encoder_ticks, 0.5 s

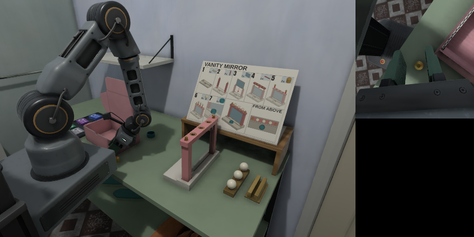R joints 23 38 134 33 50 6, 274 -5 69, -34 60 -72, 87 49 0, 35. Torso joints 525. Base. Camera -261 -525 523, 83 36 -42, 39 -92 -1
2310,2480,3575,2427,2618,2120,35,525,0,0,2048

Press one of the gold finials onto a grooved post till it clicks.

2318,2528,3549,2433,2600,2103,35,525,0,0,2048
